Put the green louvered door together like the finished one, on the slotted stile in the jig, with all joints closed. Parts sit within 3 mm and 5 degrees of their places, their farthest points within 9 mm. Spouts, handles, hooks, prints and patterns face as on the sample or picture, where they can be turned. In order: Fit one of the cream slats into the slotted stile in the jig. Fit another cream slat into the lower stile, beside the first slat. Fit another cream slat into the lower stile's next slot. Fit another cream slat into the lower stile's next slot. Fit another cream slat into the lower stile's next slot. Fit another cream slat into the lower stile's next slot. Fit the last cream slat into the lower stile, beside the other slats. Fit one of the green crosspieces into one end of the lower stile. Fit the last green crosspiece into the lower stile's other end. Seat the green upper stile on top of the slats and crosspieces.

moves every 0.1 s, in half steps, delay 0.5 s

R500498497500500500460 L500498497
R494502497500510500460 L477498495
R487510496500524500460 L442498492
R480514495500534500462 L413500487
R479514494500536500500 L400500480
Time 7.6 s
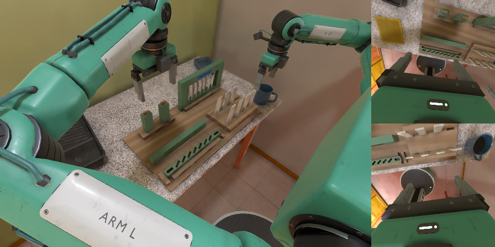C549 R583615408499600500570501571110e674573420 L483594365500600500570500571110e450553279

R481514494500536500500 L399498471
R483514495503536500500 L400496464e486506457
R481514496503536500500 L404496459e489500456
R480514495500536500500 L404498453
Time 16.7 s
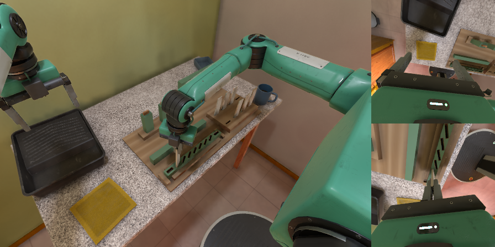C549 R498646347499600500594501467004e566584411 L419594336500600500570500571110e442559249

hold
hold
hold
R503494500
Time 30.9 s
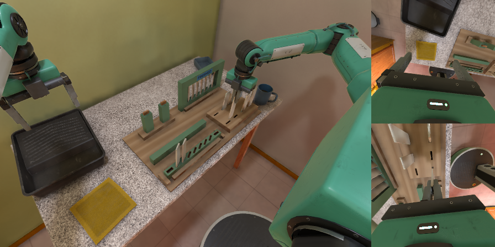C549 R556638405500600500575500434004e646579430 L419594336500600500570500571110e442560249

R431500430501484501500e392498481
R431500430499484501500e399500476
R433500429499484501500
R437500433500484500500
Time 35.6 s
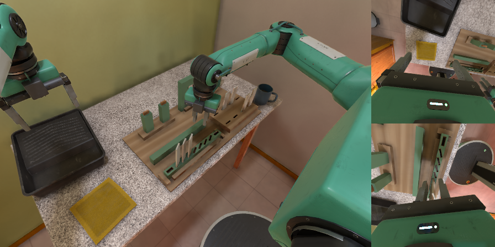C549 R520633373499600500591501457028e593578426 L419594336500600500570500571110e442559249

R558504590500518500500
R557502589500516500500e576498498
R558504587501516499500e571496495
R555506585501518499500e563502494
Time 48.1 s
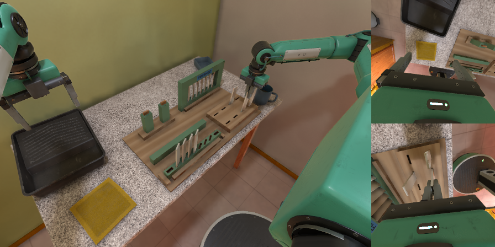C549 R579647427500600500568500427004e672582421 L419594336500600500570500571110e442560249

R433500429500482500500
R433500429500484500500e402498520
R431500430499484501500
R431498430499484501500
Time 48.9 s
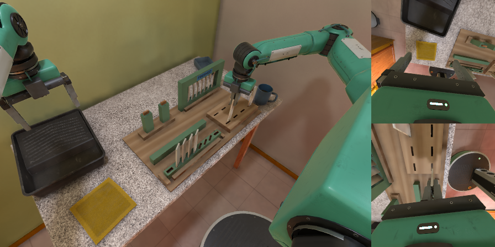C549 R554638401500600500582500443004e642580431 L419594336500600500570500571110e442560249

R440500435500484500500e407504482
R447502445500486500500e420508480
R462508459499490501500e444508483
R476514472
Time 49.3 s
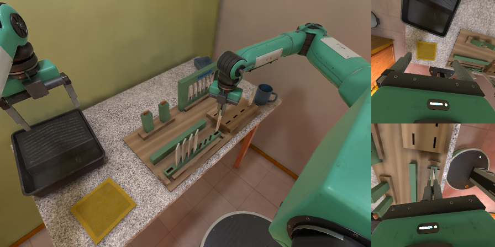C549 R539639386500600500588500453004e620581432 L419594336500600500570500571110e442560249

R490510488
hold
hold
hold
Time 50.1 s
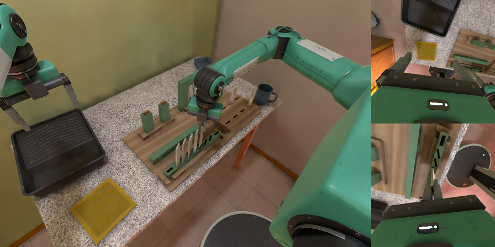C549 R521641368500600499594500466004e594582426 L419594336500600500570500571110e442559248

hold
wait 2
R501504501
R500508500
R501510499
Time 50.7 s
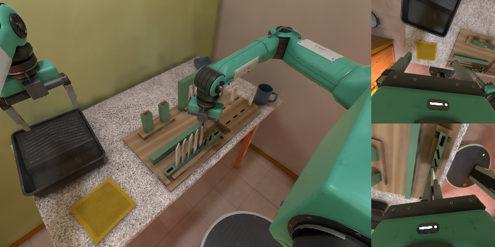C549 R521641368500600499594500466004e594582426 L419594336500600500570500571110e442559248

R501512499
R503516500
R503522500
R503528500
R503522500
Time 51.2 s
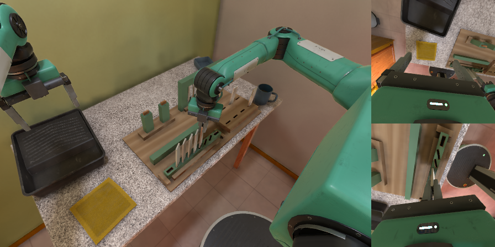C549 R521642369500600499594500466004e594583426 L419594336500600500570500571110e442559248

R503516500
R504516501500500500500
hold
hold
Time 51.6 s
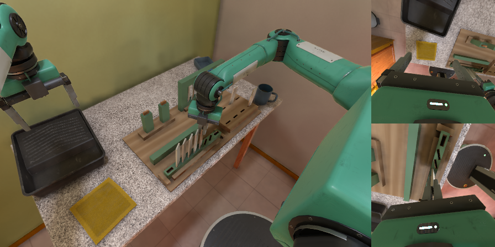C549 R521646368500600499594500467004e594585426 L419594336500600500570500571110e442559248

R501508501
R501502501500500500512
R503500500
R503500500
hold
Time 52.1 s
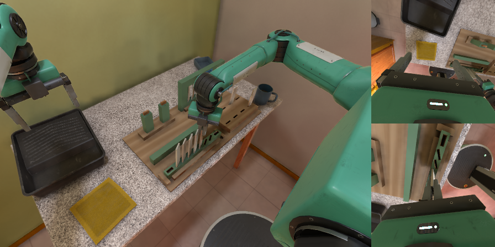C549 R521647368499600499594500467004e595585426 L419594336500600500570500571110e442559249

R503492500
R503468500
R504442501500500500512
R512436514500502500500
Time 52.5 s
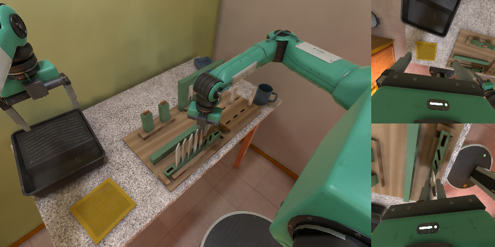C549 R521647369500600499594500467016e594585426 L419594336500600500570500571110e442559249

R524446533500506500500
R540468560500512500500
R553492580500516500500
R559502589500518500500
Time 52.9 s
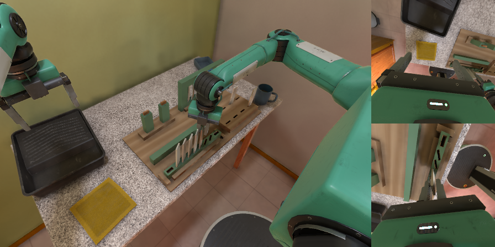C549 R521644369500600499594500467016e595584426 L419594336500600500570500571110e442559248

R559504592500518500500e595496513
R558504590500516500500
R558504587501516499500
R559506589501518499500
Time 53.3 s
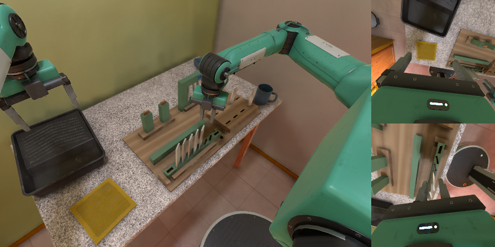C549 R526633376500600500593500462028e603578429 L419594336500600500570500571110e442559248

R558504590500518500500
R557504589500518500500
R557504589501518499500
R558504587501516499500e560496488
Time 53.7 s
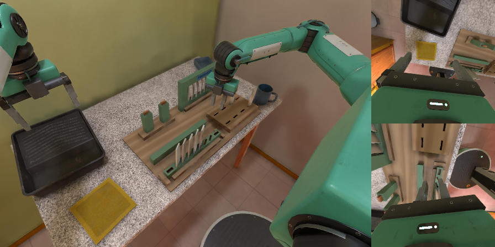C549 R539634396499600499587500450028e625578432 L419594336500600500570500571110e442559249

R555504585501516501500
R548512572501514501500
R539526558501512499500
R522542535501508499500
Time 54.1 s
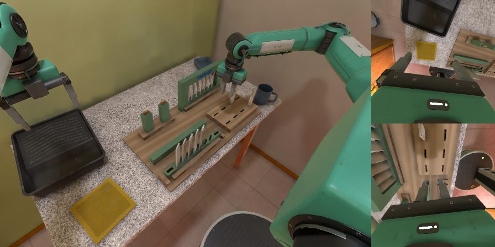C549 R551635417499600499579500439028e644579431 L419594336500600500570500571110e442559249

R509552514
R503550503
R500540497
R501522496
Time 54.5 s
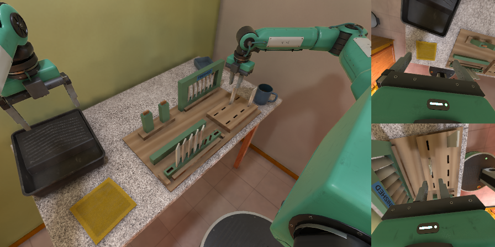C549 R563637435499600500571500430028e657579428 L419594336500600500570500571110e442559249

R500506497
hold
hold
hold
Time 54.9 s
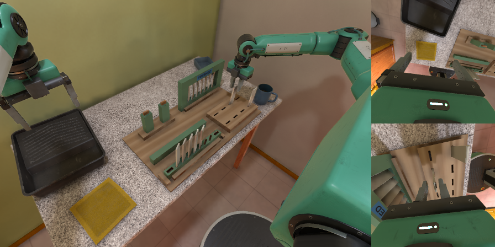C549 R567648441500600500569500427028e659582427 L419594336500600500570500571110e442559249

hold
hold
R500496497
hold
R500498497
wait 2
R501498499500500500472
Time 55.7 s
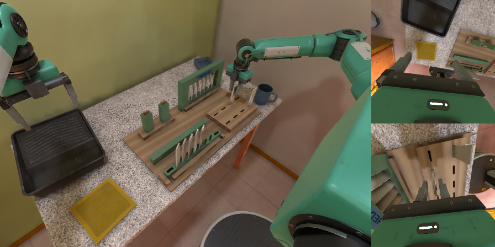C549 R566651440500600500569500427028e658583427 L419594336500600500570500571110e442559249

hold
hold
hold
hold
hold
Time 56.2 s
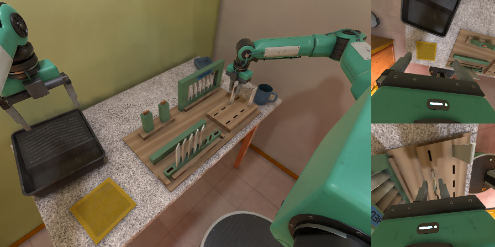C549 R566651440500600500569500427028e658583427 L419594336500600500570500571110e442559249

R501482499
R501454499
R495438487500498500500e494478503
R485440469500492500500
R471458446500486500500
R457480424500482500500
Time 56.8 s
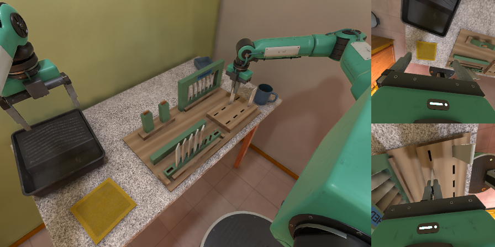C549 R566651440500600500569500427004e658583427 L419594336500600500570500571110e442559249

R451494412500478500500
R449500408500476500500
R450500407500476500500e433500513
R450500407500478500500e421496511
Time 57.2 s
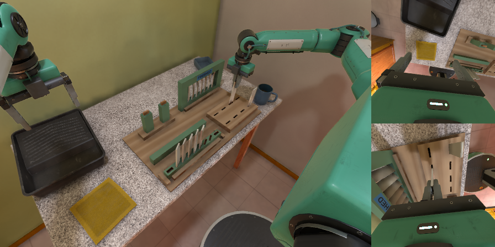C549 R566641439500600500570500428004e658580427 L419594336500600500570500571110e442559249

R450500410500478500500
R449500408499476501500
R449500408499478501500
R450500410500480500500
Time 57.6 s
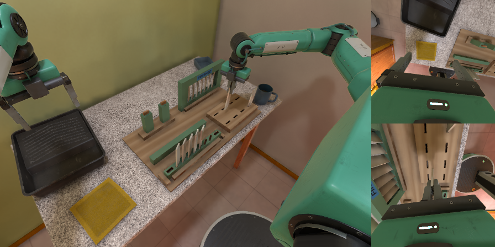C549 R556638422500600500580500439004e647580430 L419594336500600500570500571110e442559249

R451500415500484500500e408498493
R451502421
R458506436
R472512457
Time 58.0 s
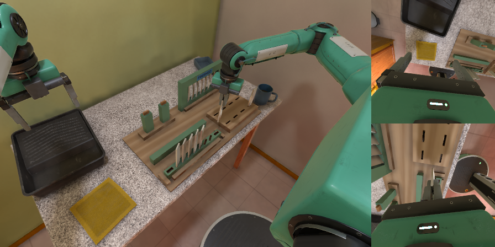C549 R543638399500600500590500457004e630580432 L419594336500600500570500571110e442559249

R487512476
R498506490
hold
hold
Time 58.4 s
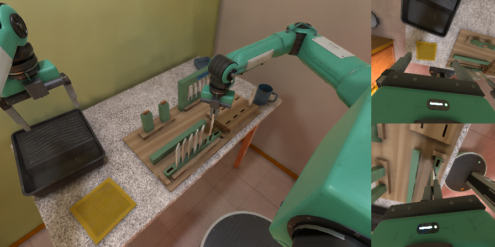C549 R531639380500600500594500467004e609580430 L419594336500600500570500571110e442559249

hold
hold
hold
R503500503
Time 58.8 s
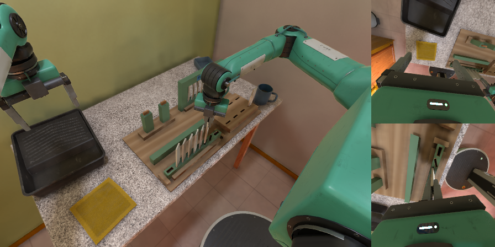C549 R527641374500600500594500467004e602582429 L419594336500600500570500571110e442559249

hold
hold
hold
R501502499
R501506499
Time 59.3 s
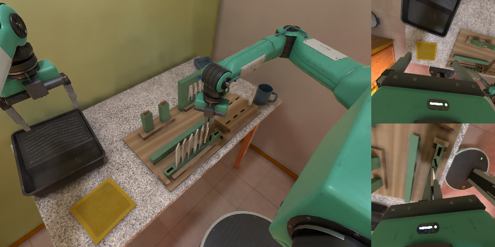C549 R527641374500600500594500467004e602582429 L419594336500600500570500571110e442559249

R503508500
R503512500
R503516500
R503520500
R503524500
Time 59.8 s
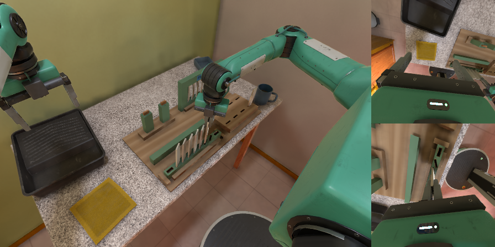C549 R527642374500600500594500467004e602582429 L419594336500600500570500571110e442559249

R503522500
hold
R503516500
hold
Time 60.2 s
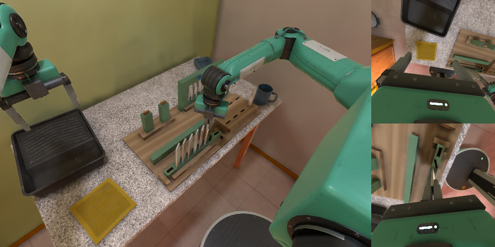C549 R527644374500600500594500467004e602584429 L419594336500600500570500571110e442559249

hold
R503508500
R503502500500500500512
R503500500
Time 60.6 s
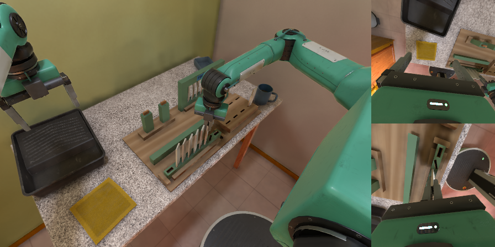C549 R527646374499600500594500467004e602585429 L419594336500600500570500571110e442559249

hold
hold
R501492499
R501470499
R504444501500500500512
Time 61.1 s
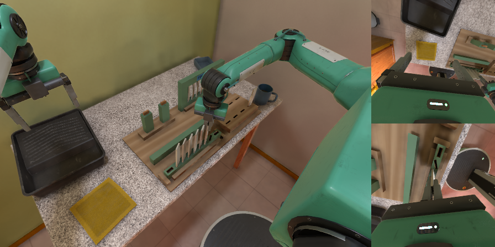C549 R527646374500600500594500467004e603585429 L419594336500600500570500571110e442559249

R513438509500502500500
R525446523500504500500
R547468544500510500500
R566490562500514500500
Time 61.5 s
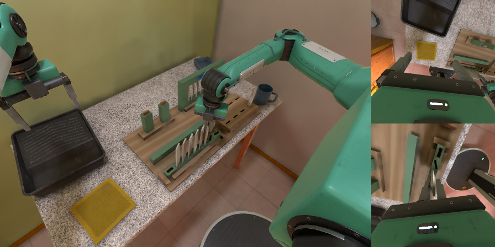C549 R527646374500600500594500467016e602585429 L419594336500600500570500571110e442559249

R574502570500516500500e602496511
R574504573500516500500
R573504571500516500500
R573504568501516499500
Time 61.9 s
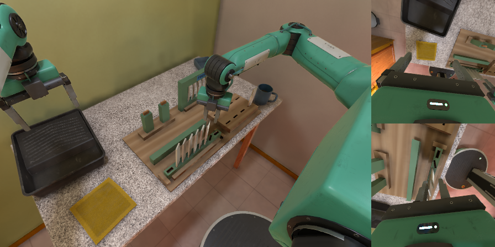C549 R530634377500600500594500466028e606579430 L419594336500600500570500571110e442559249

R572502570501516499500
R572504570500516500500
R572504570500516500500
R572504570500514500500e583492476
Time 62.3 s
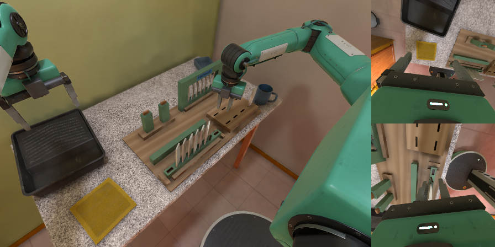C549 R545633392499600500589501455028e629578432 L419594336500600500570500571110e442559249

R572504570500514500500e577494471
R572502570501516499500e571500471
R570502569501516499500
R567506566500516500500
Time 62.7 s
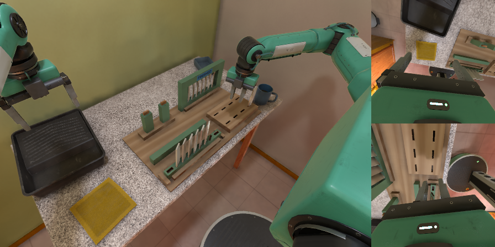C549 R560635408499600500583500444028e652579429 L419594336500600500570500571110e442559249

R557516553500512500500
R542528540501510499500
R523542522
R510550507
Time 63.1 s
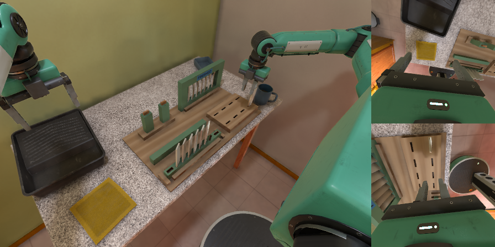C549 R577636424499600500576500435028e670578423 L419594336500600500570500571110e442559249

R503548500
R500538497
R500520497
hold
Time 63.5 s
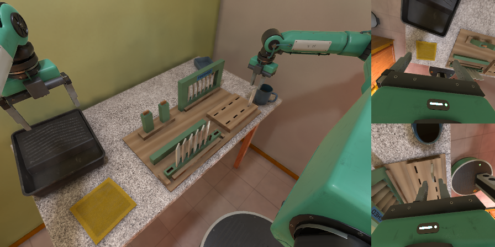C549 R589640436500600500569500428028e680579417 L419594336500600500570500571110e442559249

R500498497
hold
hold
hold
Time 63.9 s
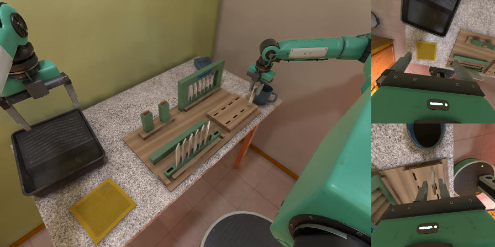C549 R590649438500600500569500427028e680581417 L419594336500600500570500571110e442559249

hold
R498496496
hold
R500498497
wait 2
R501498499500500500472
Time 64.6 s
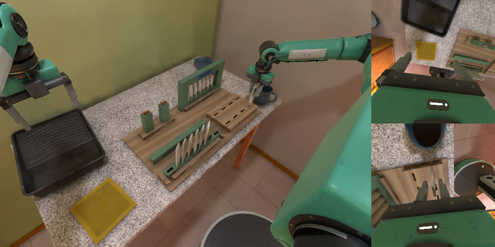C549 R590651437500600500569500427028e680581417 L419594336500600500570500571110e442559249

hold
hold
hold
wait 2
R500482497
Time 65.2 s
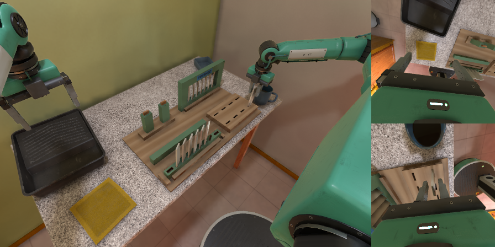C549 R590651437500600500569500427015e680581417 L419594336500600500570500571110e442559249

R500456497
R494442492500498500500
R482442481500496500500
R466456463500492500500
R447478445500488500500e454492528
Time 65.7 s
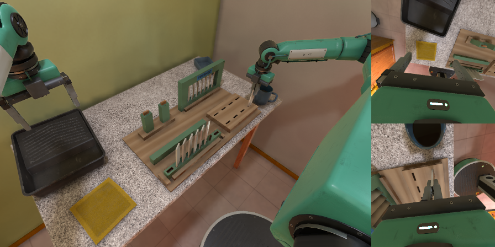C549 R590651437500600500569500427004e680581417 L419594336500600500570500571110e442559249

R434494433500484500500
R433498429500482500500
R433500429500484500500
R433500429500484500500
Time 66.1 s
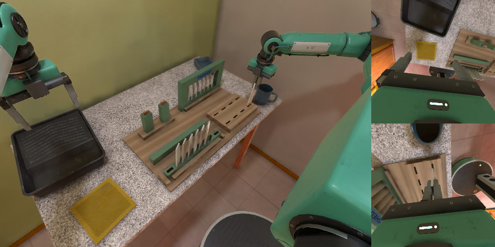C549 R587639434500600500570500429004e680580417 L419594336500600500570500571110e442559249

R433500429499484501500
R434500430499484501500e414500524
R434500430500484500500e409498521
R431500430500484500500e401500517
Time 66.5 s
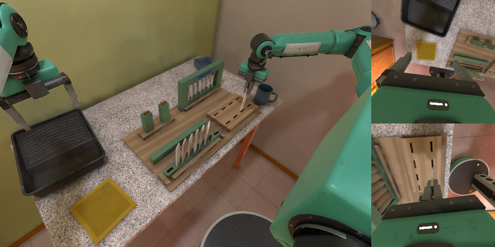C549 R573638420500600500578500438004e668579423 L419594336500600500570500571110e442559249

R431500430500484500500
R433500431500484500500
R437500433500484503500
R443502438500484503500
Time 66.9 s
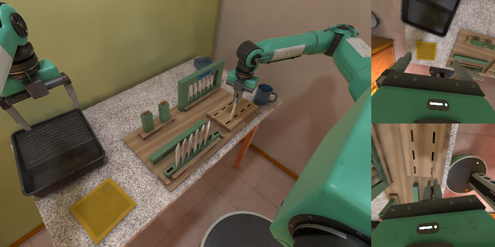C549 R558638405500600500585500448004e650580429 L419594336500600500570500571110e442559249

R455504452500488500500
R469510466500492500500
R484512479
hold
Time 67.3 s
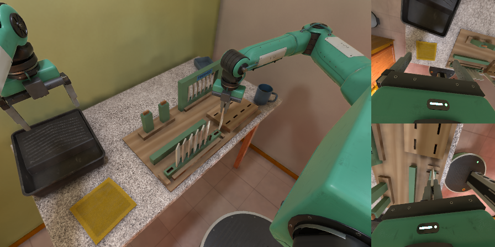C549 R544639391501600500591499458004e627580432 L419594336500600500570500571110e442559249

hold
hold
hold
hold
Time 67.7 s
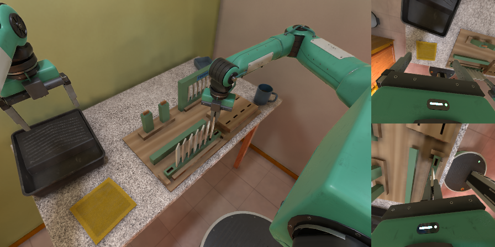C549 R533640380500600500594500466004e611582431 L419594336500600500570500571110e442559249

hold
R503500500
R504500501
hold
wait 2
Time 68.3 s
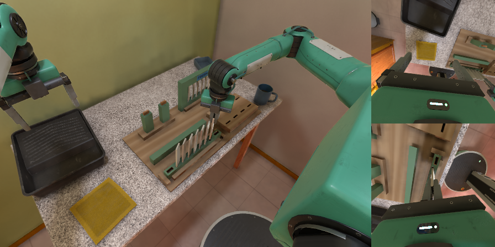C549 R533641379500600500594500467004e610583430 L419594336500600500570500571110e442559248

R500502500
R499504499
R501508499
R501512499
R503518500
R503520500
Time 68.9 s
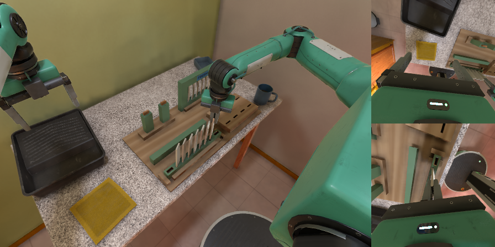C549 R533641380500600500594500467004e611583430 L419594336500600500570500571110e442559249

R503524500
R503522500
R503516500
Re496502499
